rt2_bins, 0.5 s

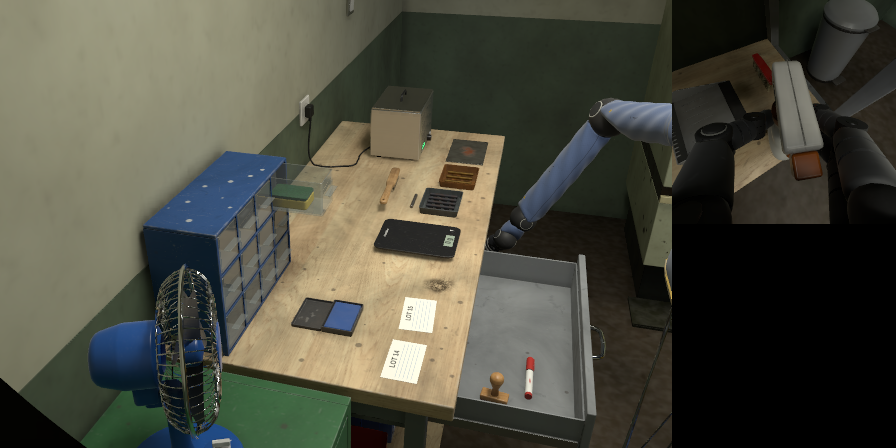R 698 -810 500, 59 -40 -70, -56 -83 0, 20, tips 0 -22 176, 15 19 178, -15 22 178. Camera 543 1360 1835, 25 -84 -48, -96 -28 -1

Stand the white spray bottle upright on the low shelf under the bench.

0 170 120 99 127 129 185 246 128 128 128 128 128 128 128 128 128
